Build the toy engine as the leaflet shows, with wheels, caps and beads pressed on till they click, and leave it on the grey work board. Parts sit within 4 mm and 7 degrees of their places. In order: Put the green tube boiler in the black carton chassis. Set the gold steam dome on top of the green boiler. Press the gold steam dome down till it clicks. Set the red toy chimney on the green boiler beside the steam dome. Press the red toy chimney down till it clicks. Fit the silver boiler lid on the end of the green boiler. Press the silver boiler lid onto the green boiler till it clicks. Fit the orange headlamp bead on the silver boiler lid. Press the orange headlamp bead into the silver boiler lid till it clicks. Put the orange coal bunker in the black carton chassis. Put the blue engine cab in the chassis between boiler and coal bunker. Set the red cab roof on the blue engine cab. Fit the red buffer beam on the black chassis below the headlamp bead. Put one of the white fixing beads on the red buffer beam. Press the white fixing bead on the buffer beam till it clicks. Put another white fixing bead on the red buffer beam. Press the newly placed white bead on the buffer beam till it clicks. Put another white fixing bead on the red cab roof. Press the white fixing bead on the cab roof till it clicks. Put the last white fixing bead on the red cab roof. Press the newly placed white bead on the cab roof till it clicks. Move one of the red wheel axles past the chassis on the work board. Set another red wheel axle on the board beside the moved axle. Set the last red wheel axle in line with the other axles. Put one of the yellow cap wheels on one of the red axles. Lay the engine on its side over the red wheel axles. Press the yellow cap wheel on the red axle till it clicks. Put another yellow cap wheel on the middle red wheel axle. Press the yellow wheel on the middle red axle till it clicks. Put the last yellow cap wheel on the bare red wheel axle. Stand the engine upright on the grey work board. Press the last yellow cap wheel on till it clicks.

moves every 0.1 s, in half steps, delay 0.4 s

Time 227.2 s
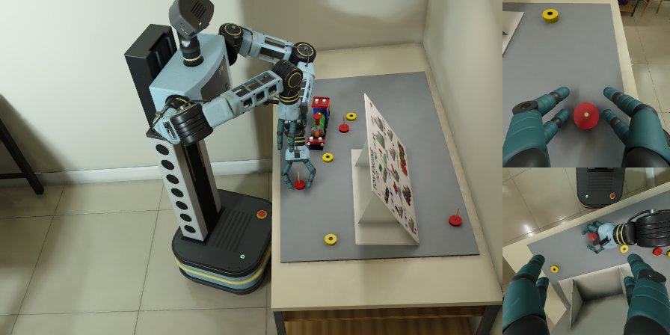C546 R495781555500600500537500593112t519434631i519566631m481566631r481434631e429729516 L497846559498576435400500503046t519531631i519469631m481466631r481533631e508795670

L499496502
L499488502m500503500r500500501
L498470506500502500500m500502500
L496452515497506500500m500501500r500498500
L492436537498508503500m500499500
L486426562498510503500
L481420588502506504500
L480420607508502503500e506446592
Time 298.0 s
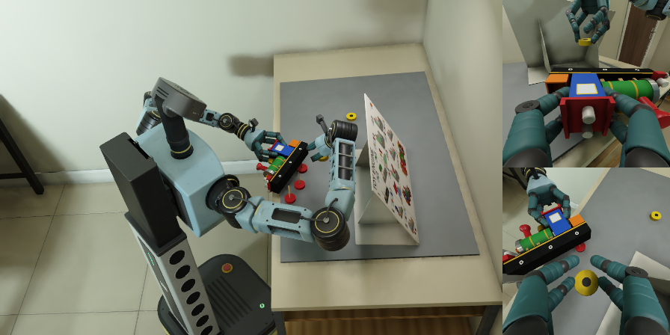C546 R516810562473581552589500546014t519483629i519513628m481525631r481476631e514781460 L481833585578519441440497420038t519527631i519473630m481473631r481527631e367814645

L498514499
L498514499
L498514499
L498512499
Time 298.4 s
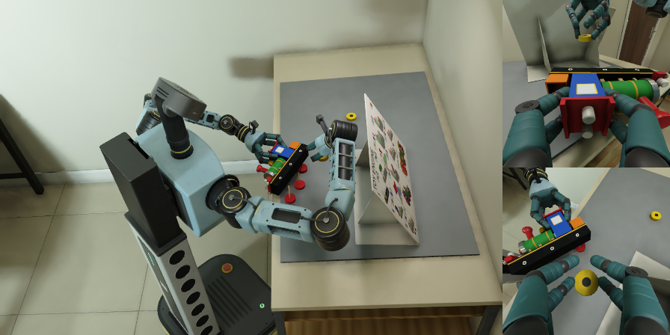C546 R516810562473581552589500546014t519483629i519513628m481525631r481476631e514781460 L481835585578519441440497420038t519527631i519473630m481473631r481527631e366816644

L498512499
L498512499
L498512499i500519494m500519494
L498514499
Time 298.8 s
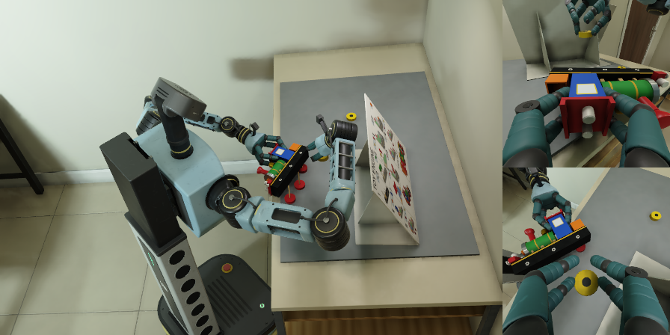C546 R516810562473581552589500546014t519483629i519513628m481525631r481476631e514781460 L481837585578519441440497420038t519527631i519473630m481473631r481527631e366818643

L497514500
L497514500
L497512500
L500510500
